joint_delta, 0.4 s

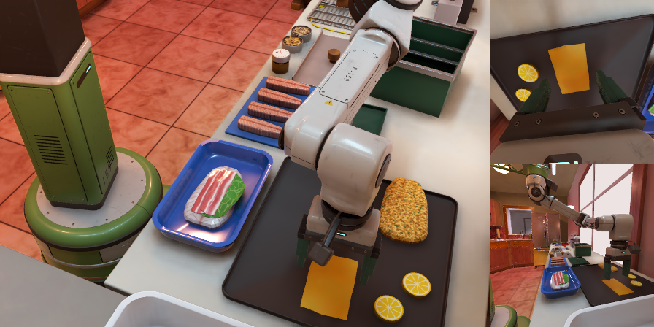R joints 19 63 99 92 117 83 -14, 578 -477 908, -1 0 -100, -98 20 1, 87. Torso joints 562. Base. Camera 497 -942 1559, -9 72 -69, 99 12 0

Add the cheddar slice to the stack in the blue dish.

R501495505495507493501500 B500500500
